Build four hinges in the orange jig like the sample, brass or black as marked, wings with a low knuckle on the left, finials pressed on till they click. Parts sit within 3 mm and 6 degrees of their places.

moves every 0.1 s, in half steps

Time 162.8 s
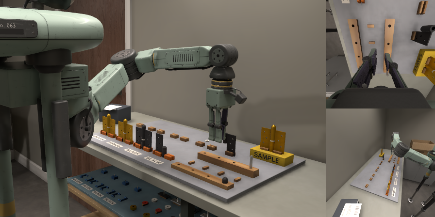C512 R545575507499600500574501568021e467526555

R583506450
R581508452
R571512457
R553520469
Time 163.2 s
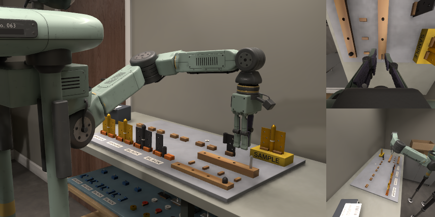C512 R561578497499600500574501568021e484527546

R532526483
R514536492
R504544498
R500538502
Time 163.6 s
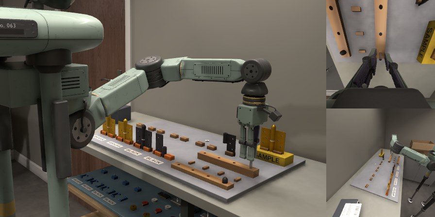C512 R564586495500600500574500568021e488531544

R500528502
hold
R500504500
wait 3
R498498500
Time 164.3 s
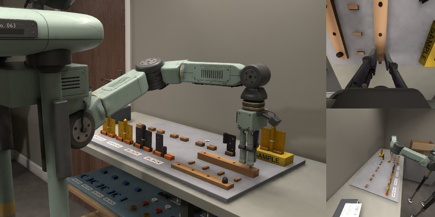C512 R564589496500600500574500568021e488532545

R498498500500500500479
hold
hold
hold
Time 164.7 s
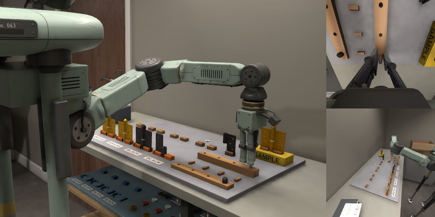C512 R564588496500600500574500568011e488532545

hold
hold
hold
hold
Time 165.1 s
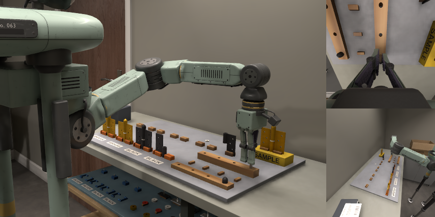C512 R564588496500600500574500568007e488532545

R498496500
R498480500
R500464500
R500454500
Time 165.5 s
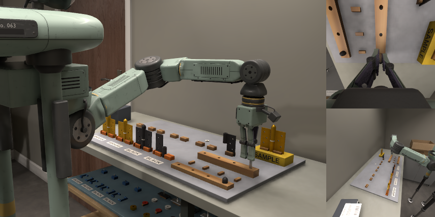C512 R564584496500600500574500568006e488530544

R498452500
R490462506
R480474514
R457484525
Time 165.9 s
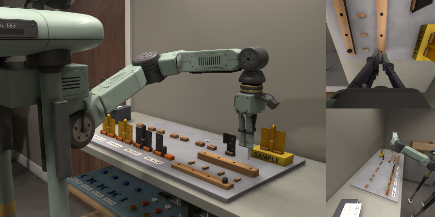C512 R562576497500600500574500568006e485527544

R437490537
R427494545
R423498546
R423500546
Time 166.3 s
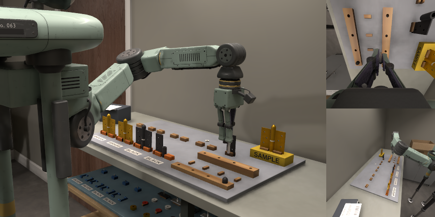C512 R546574506501600500574499568006e470525554

R421500546
R421502548
R423504546
R421504546
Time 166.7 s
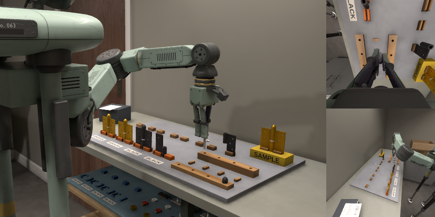C512 R529575516501600500574499568006e451527561

R421504546
R421504546
R421504548
R427504545
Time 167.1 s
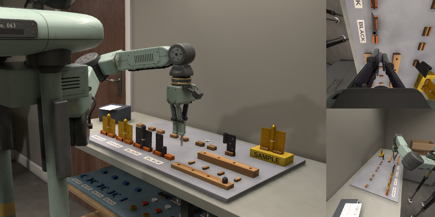C512 R511576526501600500574499568006e431531564

R433506541
R451506529
R472506517
R488508510
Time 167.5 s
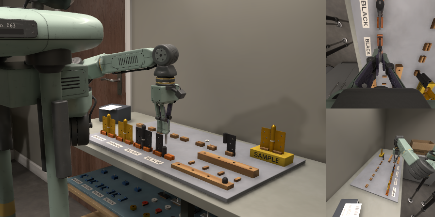C512 R500577533501600500574500568006e417535564

R496510504
hold
hold
hold
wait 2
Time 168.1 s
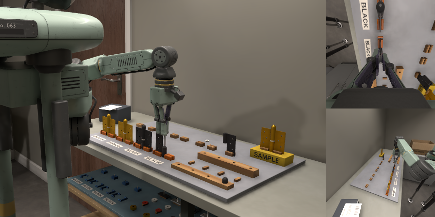C512 R500578533500600500574500568006e417536564

hold
R500502498
R500504498
R500508498
R500510500
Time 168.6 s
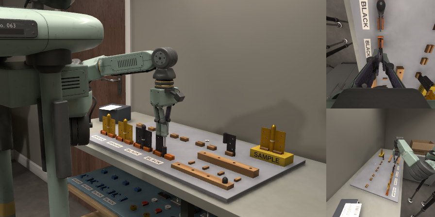C512 R500579533500600500574500568006e417536564

R500512500
R500512500
R500512500
R500510500
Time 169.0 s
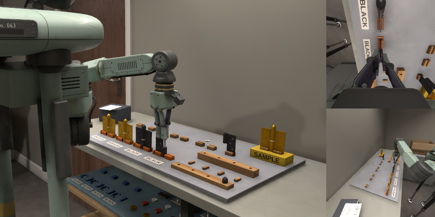C512 R500582533500600500574500568006e417538565

R500510500
R500512500
R500512500
R500510500
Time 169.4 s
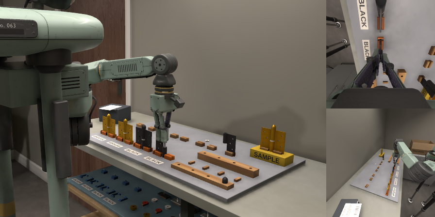C512 R500584533500600500574500568006e417539565

R500510500
R500512500
R500512500
R498510500
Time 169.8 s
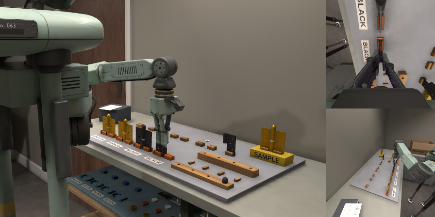C512 R500587533500600500574500568006e416540565

R498506500
R500502500500500500514
hold
hold
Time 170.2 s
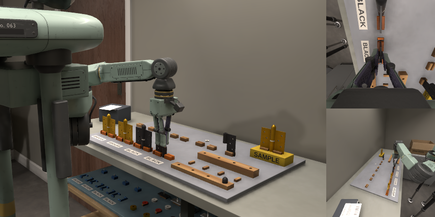C512 R500588533500600500574500568014e416540565

hold
hold
hold
hold
hold
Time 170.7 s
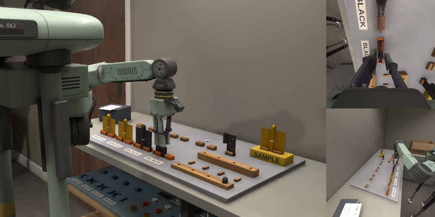C512 R500588533500600500574500568021e416540565

R500480500
R500460500500500500506
R500450500
R502452502
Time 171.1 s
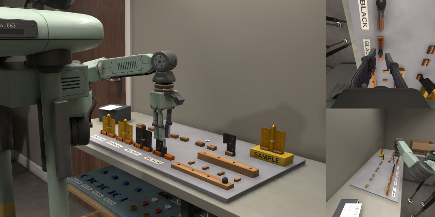C512 R499580533500600500574500568027e416537564

R508468508
R518486518
R535500537
R549510551
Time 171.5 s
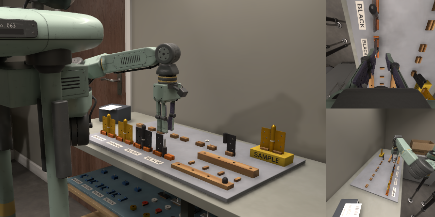C512 R504576537500600500574500568027e420535565

R559518559
R563522563
R563524563
R565526565
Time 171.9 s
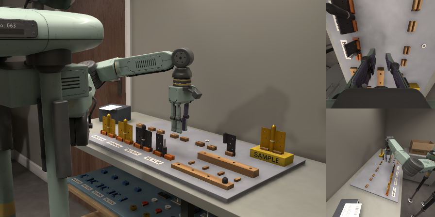C512 R517580551500600499574501568027e430538566

R565528567
R565530565
R565530565
R565530565
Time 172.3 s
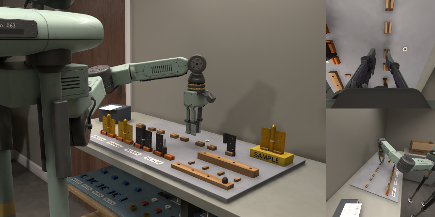C512 R531587565499600499574501568027e442542567

R561530561
R557528557
R541528543
R525528527
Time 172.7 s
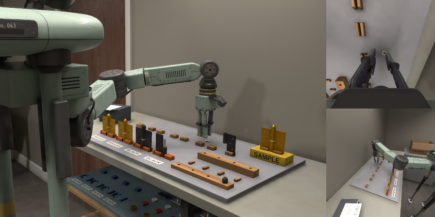C512 R542593577499600499574501568027e454545566

R512524512
R504518504
hold
hold
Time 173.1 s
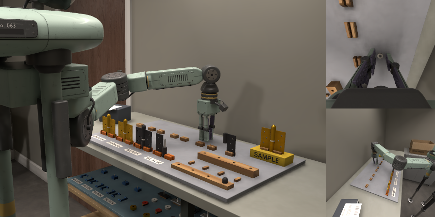C512 R544597579500600500574500568027e455547566

hold
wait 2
R500510498
R498516498
R498512500
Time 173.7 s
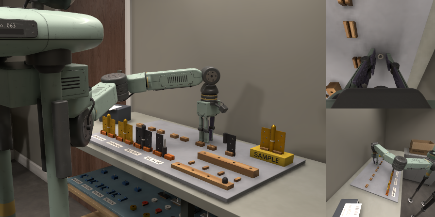C512 R544598578500600500574500568026e455547566

hold
R500508500500500500474
hold
hold
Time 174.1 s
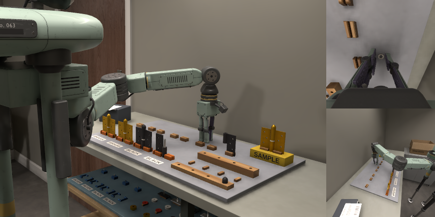C512 R543598578500600500574500568021e455547566

hold
hold
hold
hold
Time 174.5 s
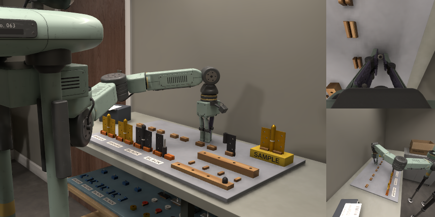C512 R543598578500600500574500568012e454548566

hold
R500504502
R500494502
R500484500
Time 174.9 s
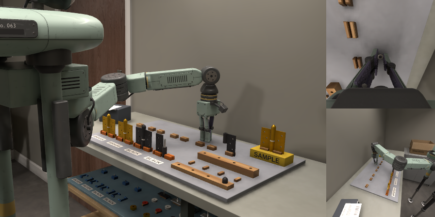C512 R543597578500600500574500568012e454547566

R492474492
R482468482
R467468465
R453470449
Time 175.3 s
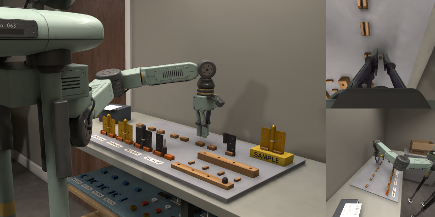C512 R538591573501600501574499568012e450544566

R443470439
R439468433
R439470435e452488501
R437472435e452488499
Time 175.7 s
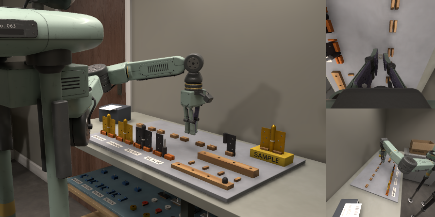C512 R525584558501600501574499568012e438540567

R439474435e456486497
R437472431e456484495
R439474433
R439480435
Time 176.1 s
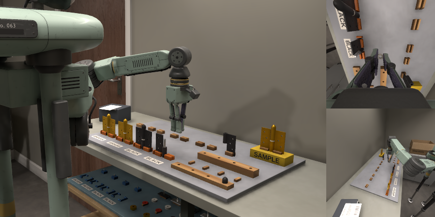C512 R512578543501600501574499568012e427537566

R441486437
R447490443
R461496457
R477502474
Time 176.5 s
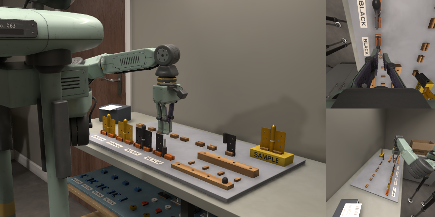C512 R501577533501600501574499568012e419535564

R490508488
R498512496
hold
hold
